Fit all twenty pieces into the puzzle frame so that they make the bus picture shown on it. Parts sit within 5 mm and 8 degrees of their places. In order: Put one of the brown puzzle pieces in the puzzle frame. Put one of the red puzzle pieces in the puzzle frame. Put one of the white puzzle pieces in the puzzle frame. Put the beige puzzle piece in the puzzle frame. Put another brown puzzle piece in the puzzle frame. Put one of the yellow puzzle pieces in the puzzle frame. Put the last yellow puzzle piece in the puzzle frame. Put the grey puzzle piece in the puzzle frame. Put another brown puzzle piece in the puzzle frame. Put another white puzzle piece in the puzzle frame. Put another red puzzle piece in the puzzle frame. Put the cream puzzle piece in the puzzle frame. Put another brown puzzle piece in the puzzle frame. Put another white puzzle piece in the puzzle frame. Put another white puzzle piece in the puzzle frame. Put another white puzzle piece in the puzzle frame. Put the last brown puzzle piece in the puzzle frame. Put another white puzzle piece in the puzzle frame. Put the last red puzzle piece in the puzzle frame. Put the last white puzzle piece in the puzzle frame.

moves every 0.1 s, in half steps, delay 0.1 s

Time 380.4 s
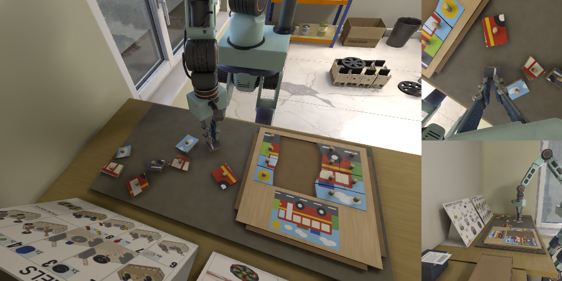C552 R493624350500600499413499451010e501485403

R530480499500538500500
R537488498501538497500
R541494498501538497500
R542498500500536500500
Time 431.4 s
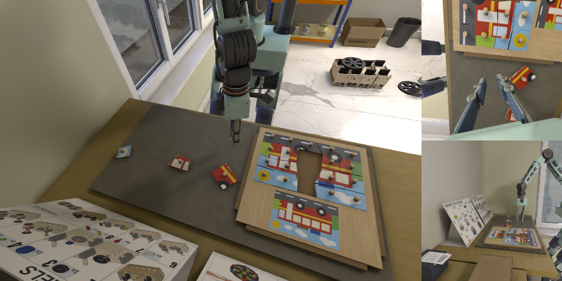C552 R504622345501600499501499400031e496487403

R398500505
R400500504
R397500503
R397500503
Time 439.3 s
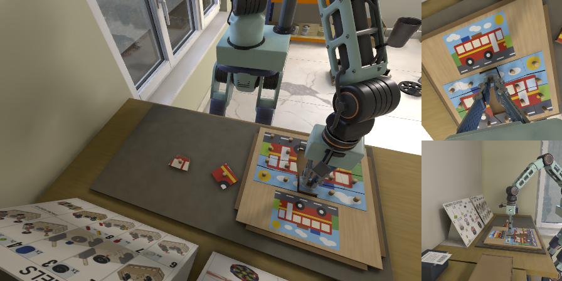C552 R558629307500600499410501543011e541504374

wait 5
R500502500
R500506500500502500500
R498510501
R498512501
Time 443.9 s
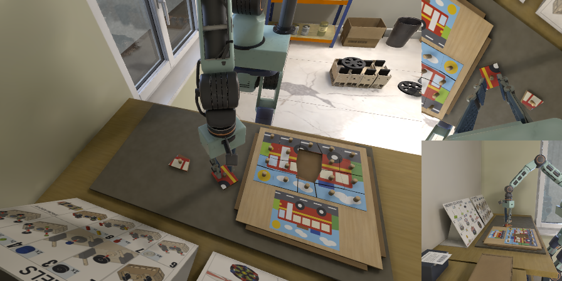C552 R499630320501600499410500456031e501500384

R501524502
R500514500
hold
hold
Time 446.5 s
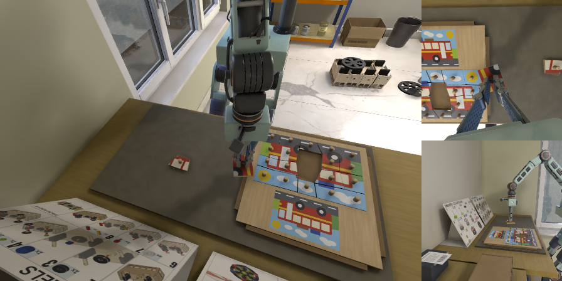C552 R515622322500600499402500518010e517492387

R538500506502536499500
R538500504501536497500
R538500504500536500500
R538500506500536500500
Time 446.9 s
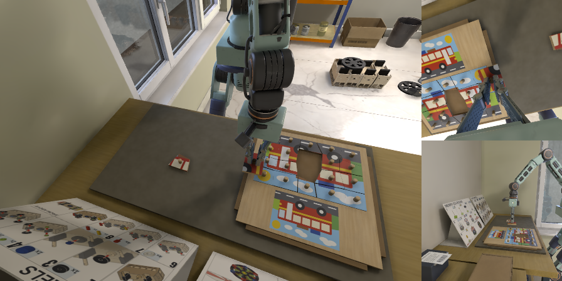C552 R525622323500600499412501547010e524491387

R541500507500536500500
R537500507500536500500
R538500506500536500500
R538500504500536500500
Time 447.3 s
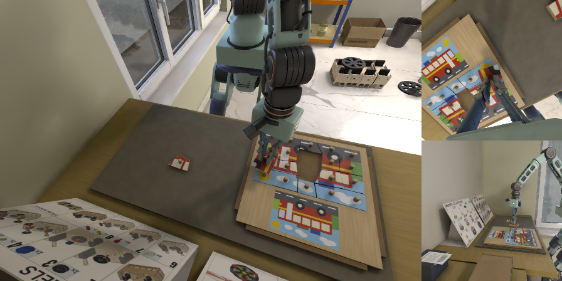C552 R532622325500600499426501568010e531490387

R538500504502536499500
R538498506501536497500
R538500506499536498500
R538500506500536500500
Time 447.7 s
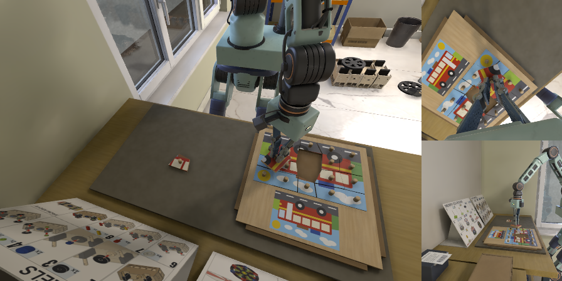C552 R541622326501600499448501585010e537489388

R538500506500536500500
R538500506500536500500
R537498507500536500500
R538500506500536500500
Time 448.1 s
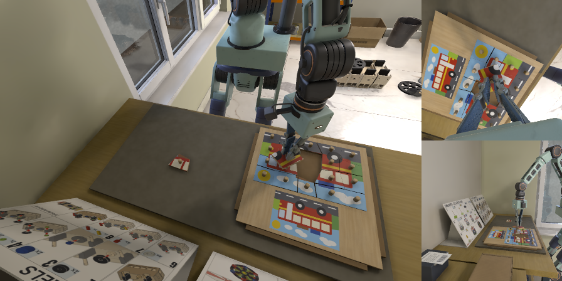C552 R549622327500600499474501596010e544489389

R538500504500536500500
R538500504500536500500
R538500506501536497500
R538500506501536497500
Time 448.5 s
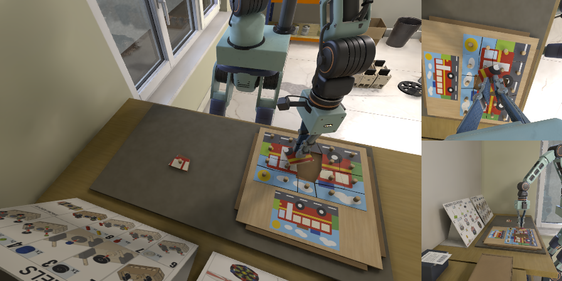C552 R557622328500600499502501600010e550490391

R537504507500536500500
R534510506500536500500
R530516503500536500500
R523520502500534500500
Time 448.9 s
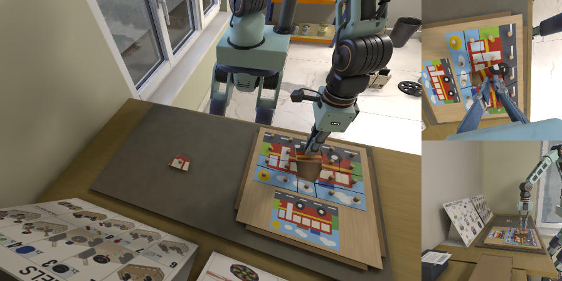C552 R565623329500600499529501596010e557492391

R516522501500526500500
R509524500500518500500
R504520500499510498500
R503514501
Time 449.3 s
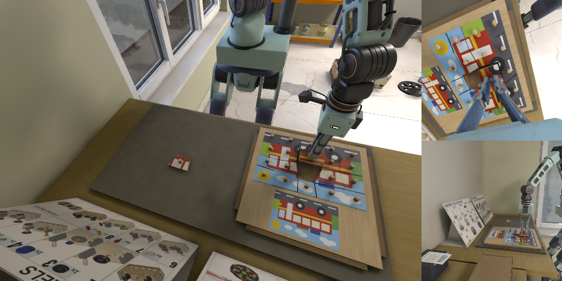C552 R568628329500600499546501589010e560494390

hold
hold
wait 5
R498502501
R496504502
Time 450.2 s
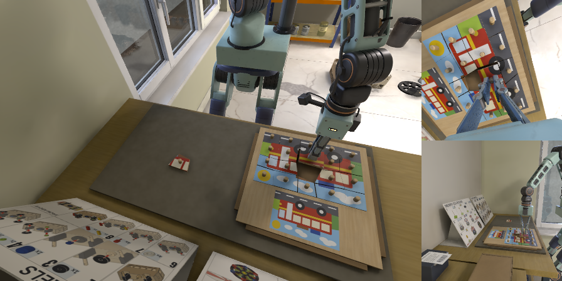C552 R569629330501600499546501589010e560495389

R496506502
R498508501
R500510500
R501510502
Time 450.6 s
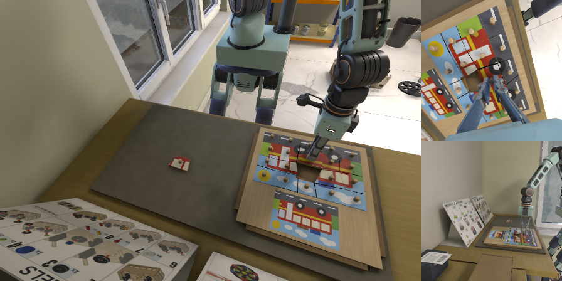C552 R568631330501600499546501589010e560496389

R501508502
R499504503
R499502503501500502520
hold
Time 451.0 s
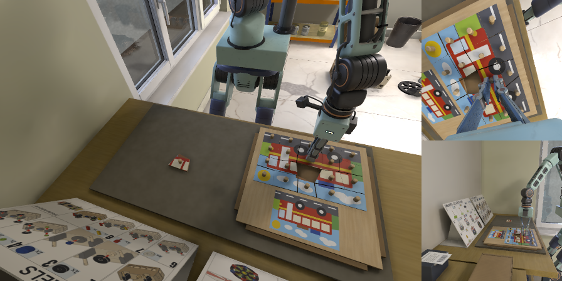C552 R568632330501600499546501589011e561496388

R503500501500500500500
hold
R500500500
hold
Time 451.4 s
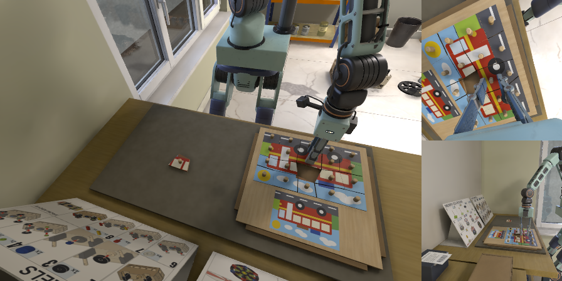C552 R568632330500600499547501589031e561496388

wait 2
R500490500
R498478501
R489470501
R479468501
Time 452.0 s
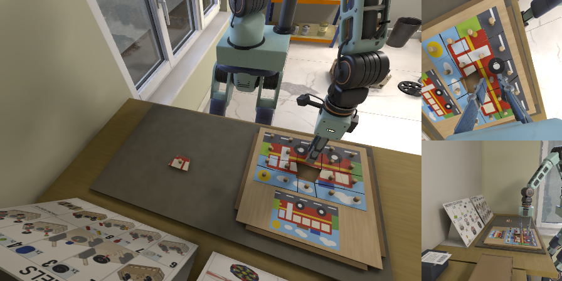C552 R568629331500600499546501589031e560494390

R462472500500498500500
R447476501
R428484503500496500500
R415490503
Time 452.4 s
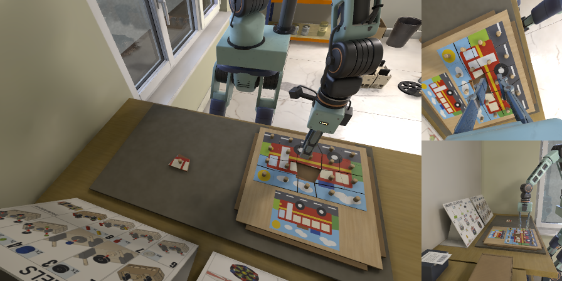C552 R558623331501600499545501589031e553489392

R406494503e446490495
R400498504501498502500
R400500504500496500500
R400500504500496500500
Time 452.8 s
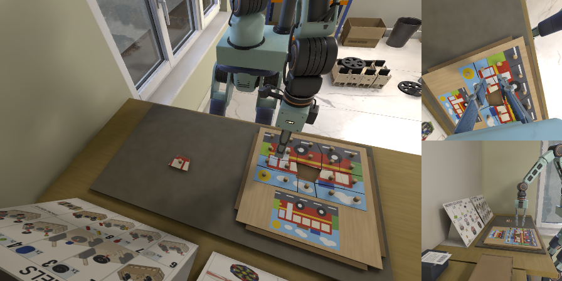C552 R537622332500600499543501590031e542487391

R400500504
R399502502501496502500
R399502502
R400500504500498500500
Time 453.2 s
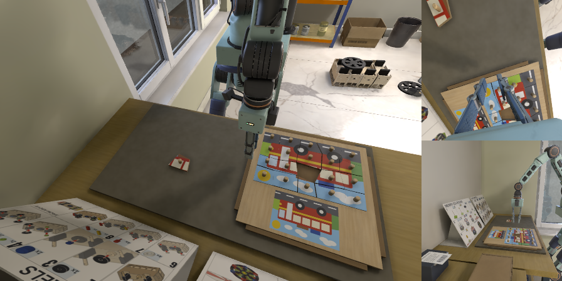C552 R512622333501600499541500591031e531488390

R400500504500496500500
R400500504
R400502504501498502500
R402500503499498503500
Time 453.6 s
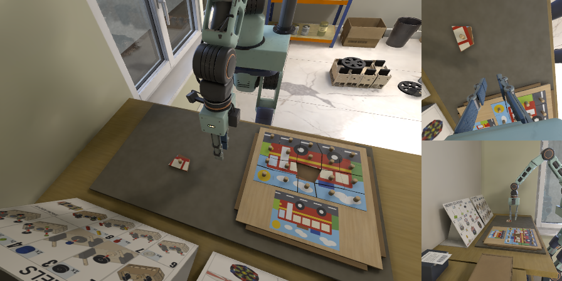C552 R493622334501600499539500592031e520490388

R404500504498496501500
R410500503
R424506503501498502500
R441512502501496502500
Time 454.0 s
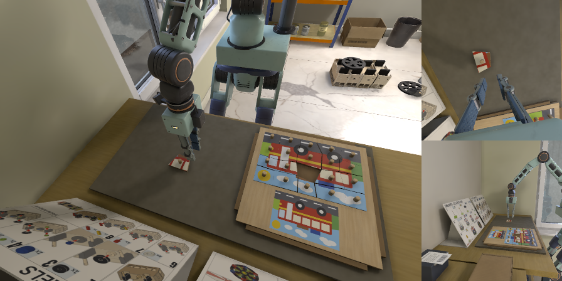C552 R472623334501600499537501593031e509494386

R458512500
R474512501
R489510501
R497506499
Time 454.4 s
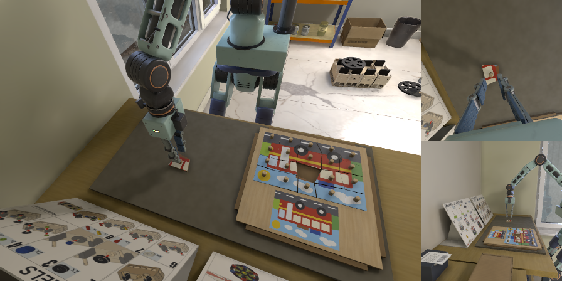C552 R464625335501600499535500594031e505497385

hold
hold
hold
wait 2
R500512500
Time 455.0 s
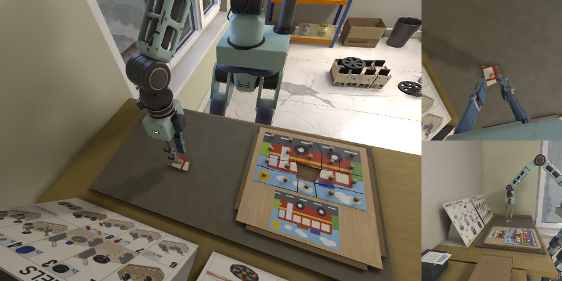C552 R464626335500600499535501594031e505497385

R500526500
R500534500
R500532500
R500522500
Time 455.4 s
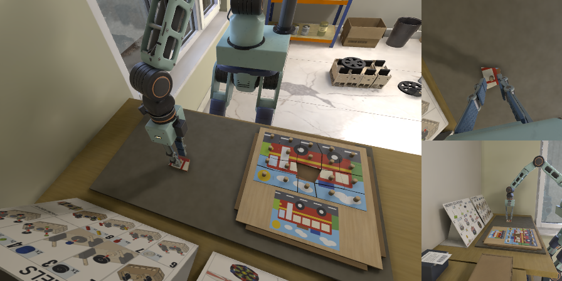C552 R464632335500600499535501594031e504500382

R500512500
hold
hold
R500500500500500500469
hold
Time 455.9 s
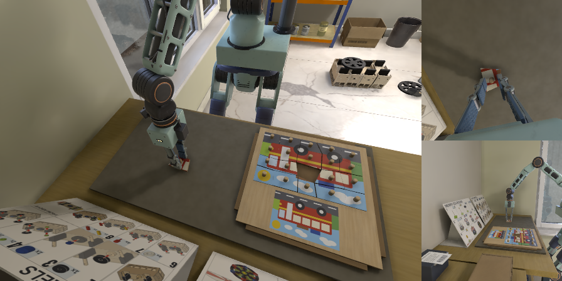C552 R464634335500600499535501594030e504501382

hold
hold
hold
hold
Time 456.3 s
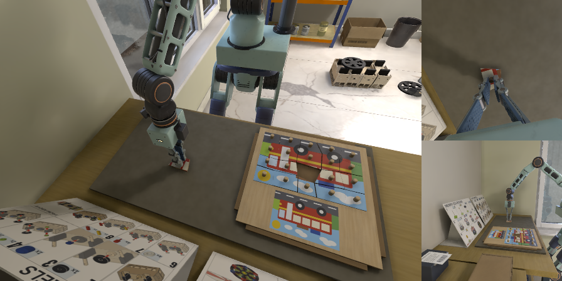C552 R464634335500600499535501594011e504501382

hold
hold
R500488500
R500476500500498500500
R504466500500494500500
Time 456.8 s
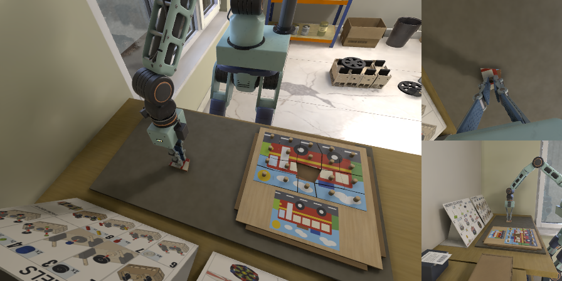C552 R464632334500600499535501594011e504499383

R509464500500486500500
R517466498500476500500
R525472497500466500500
R531480496500462500500
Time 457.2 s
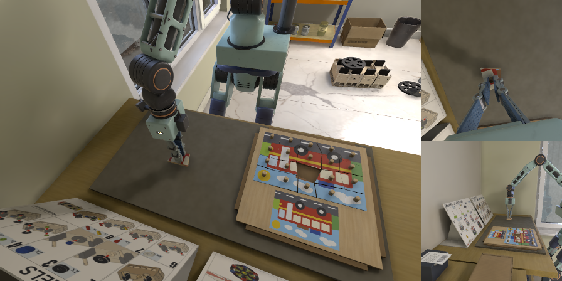C552 R467624334500600499518501598011e506495387

R537486493500464500500
R540494492502464499500
R543498493502464499500
R543500493500464500500
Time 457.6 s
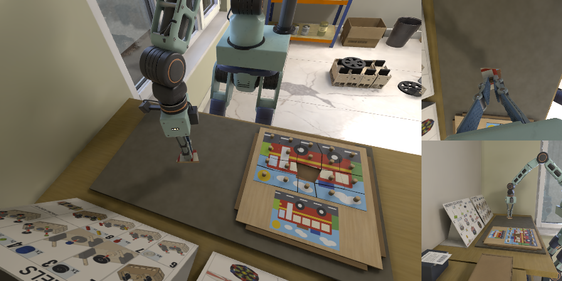C552 R475622333500600500493500600011e509492388

R543500493498462501500
R543500493500462500500
R543500493500464500500
R545500492500464500500
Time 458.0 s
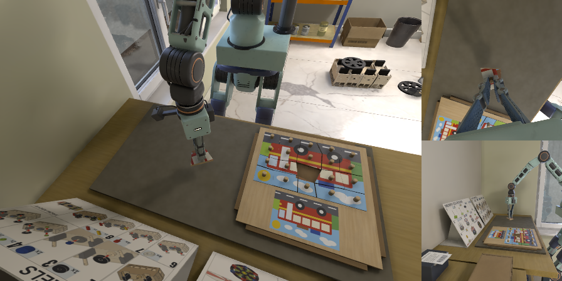C552 R485622331500600499465501594011e511491389

R543498493500464500500
R544500494500464500500
R544500494499464498500
R545500492499464498500
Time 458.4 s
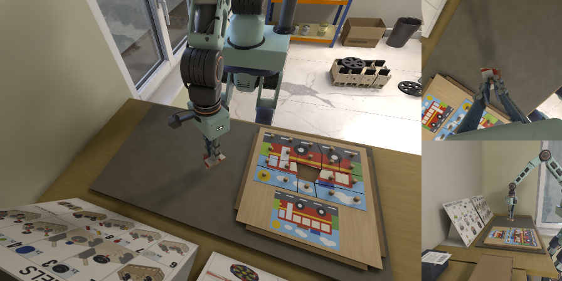C552 R494622330500600499440501580011e514490390

R543500493500464500500
R543500493500464500500
R543498493500464500500
R543500493500462500500
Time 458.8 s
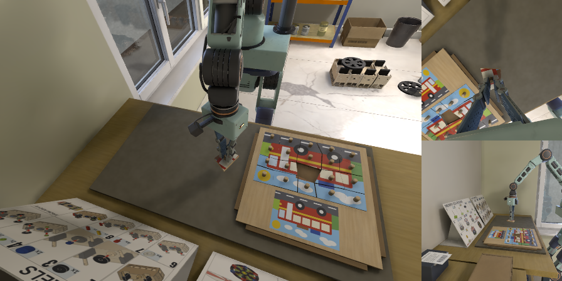C552 R505622328501600499418501557011e516490389

R541500493500462500500
R544500494500464500500
R544500494500464500500
R543500493500464500500
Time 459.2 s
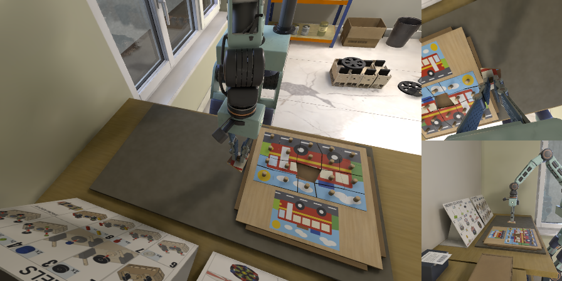C552 R515622326500600499405501532011e518490389

R543500493500464500500
R543500493500464500500
R545500492498462501500
R543500493498462501500
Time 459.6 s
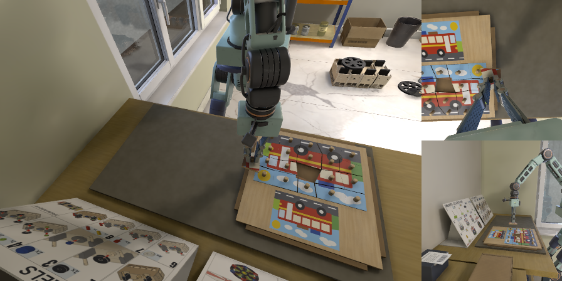C552 R523622325500600500400500508011e520490388

R544498494500464500500
R543498493499464498500
R543500493499464498500
R543500493500464500500
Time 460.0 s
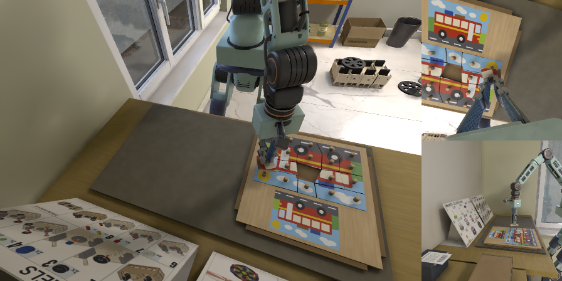C552 R533622323501600499402500479011e521491386

R543500493500464500500
R544500494500464500500
R543500493500462500500
R545500492500462500500e503510488
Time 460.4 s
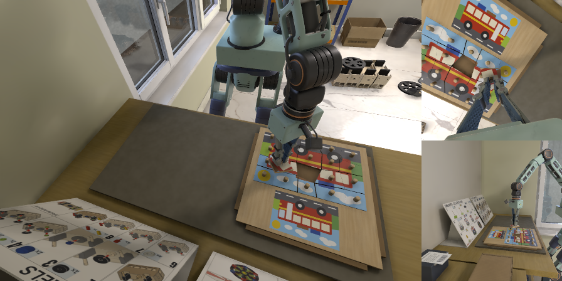C552 R542622322501600499412500453011e524493384

R543500493498464501500e504510489
R541500493498464501500
R544500494500464500500
R541504493500464500500
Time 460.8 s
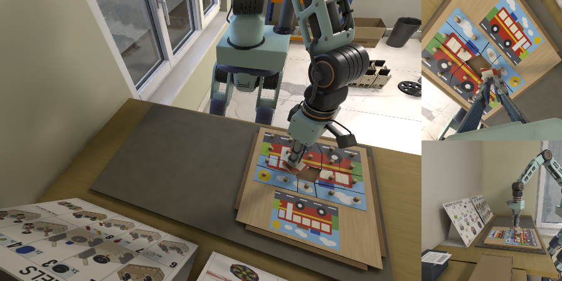C552 R552622320500600499429499430011e525495381

R539508493500464500500
R533516495499464498500
R527520496499464498500
R519524498500472500500
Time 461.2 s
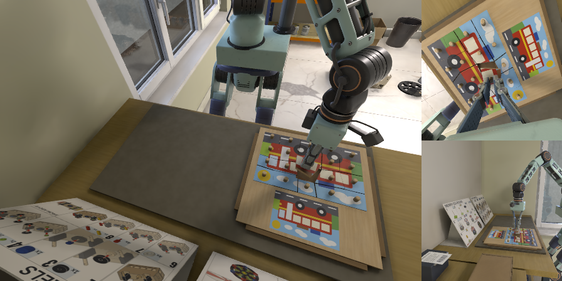C552 R560624319501600499451500413011e526499378

R513522498500482500500
R506518499500492500500
R500512500
hold
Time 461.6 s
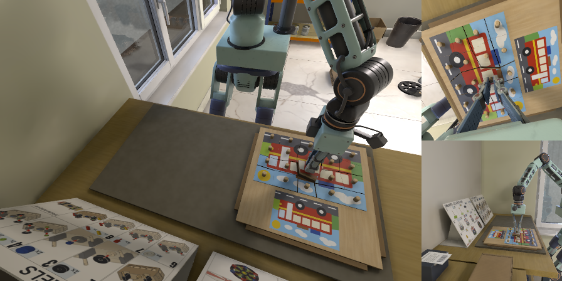C552 R562629318500600500462500407011e527502375

R500502500
hold
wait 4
R500502500
R501506502
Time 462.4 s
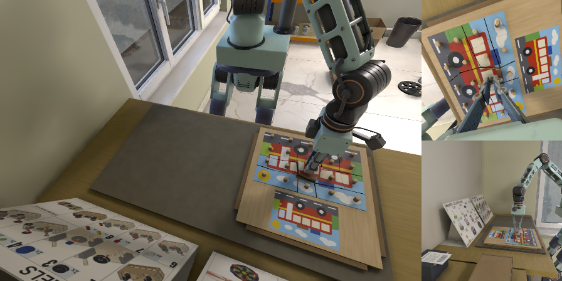C552 R562629318500600499462500408011e527502375

R502510504
R501510502
R500510500
R500508500
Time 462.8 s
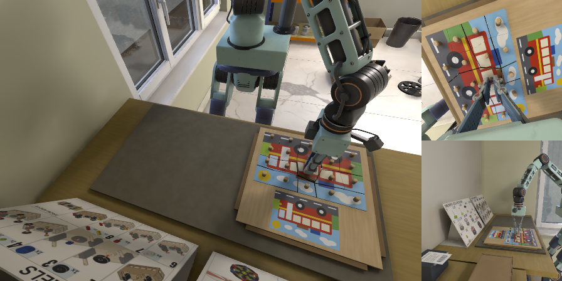C552 R562632319500600500462500408011e527503374

R500506500
R498504501
R498502501500500500520
hold
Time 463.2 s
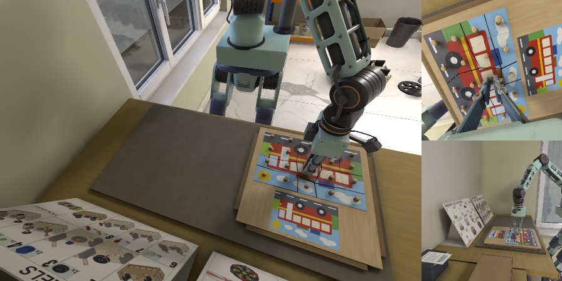C552 R562632319500600500462500408011e527504374

hold
hold
hold
hold
hold
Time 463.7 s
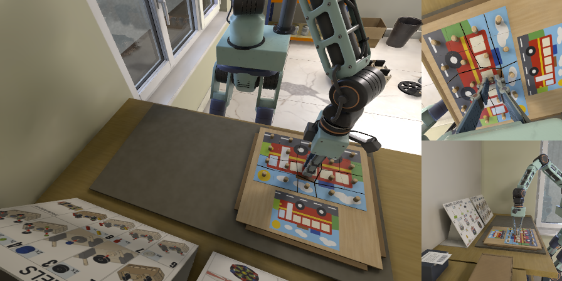C552 R562633319500600500462500408029e527504374

hold
hold
hold
R500488500
R500476500
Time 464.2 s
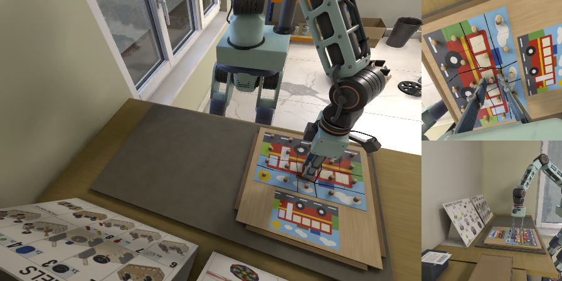C552 R562632319500600500462500408031e527503375

R501462502
R501454502500500500524
R500444500
R500440500500500500540
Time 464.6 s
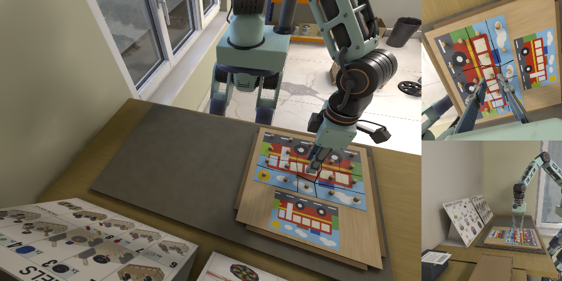C552 R562622319500600499462499408037e526498379

R500438500500500500540
R500438500500500500540
R500442500500500500540
R500448500500500500540
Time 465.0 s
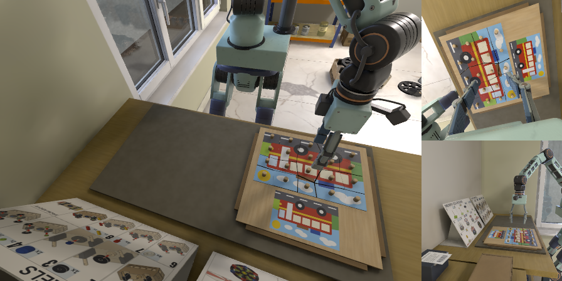C552 R562608319501600499462499408091e525492385

R500458500502500499536
R500468500503500501532
R499480498
R500490500
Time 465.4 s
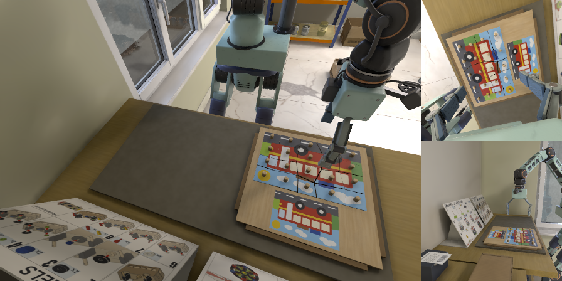C552 R562601319500600500462500408138e525490388

R500496500
hold
hold
hold
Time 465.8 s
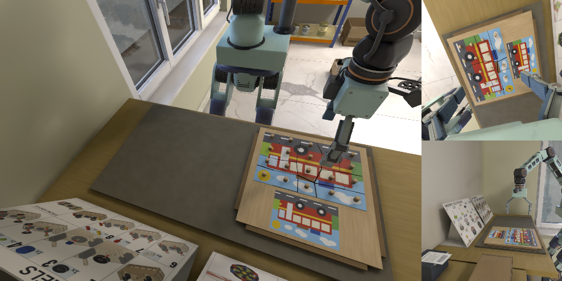C552 R562600319500600500462500408138e525490388

hold
hold
hold
hold
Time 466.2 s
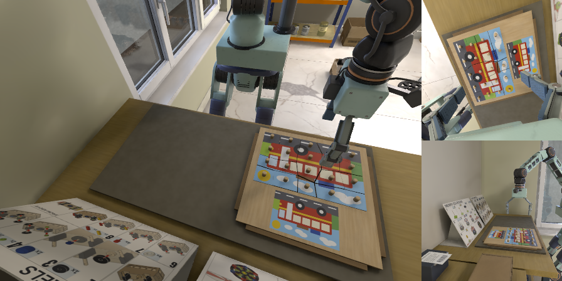C552 R562600319500600500462500408138e525490388

hold
hold
hold
hold
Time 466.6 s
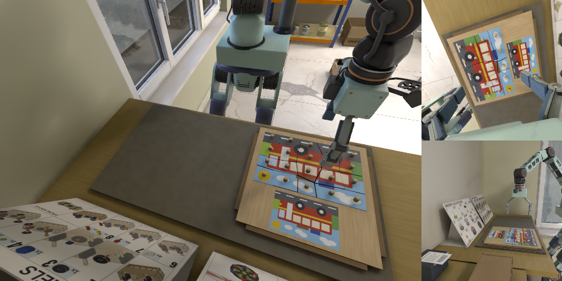C552 R562600319500600500462500408138e525490388

done
